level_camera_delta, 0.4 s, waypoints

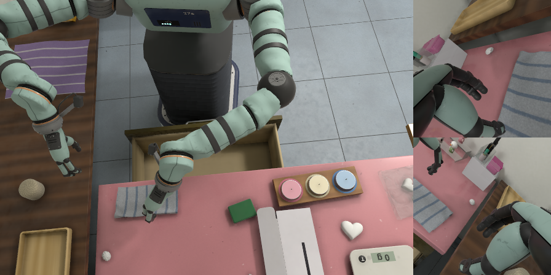R -370 799 268, 11 99 0, 9 -1 -100, 46, tips 13 10 105, 18 68 105, 4 68 105. L -169 882 165, -5 100 1, 53 2 85, 45, tips 13 -10 104, 18 -68 105, 3 -68 105. Base. Camera 1364, -4 93 38, 100 4 0

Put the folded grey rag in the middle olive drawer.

R498498504501500500499t500500500m500500500 L486504509498532499499t500500500i500500500m500500500 B500500500
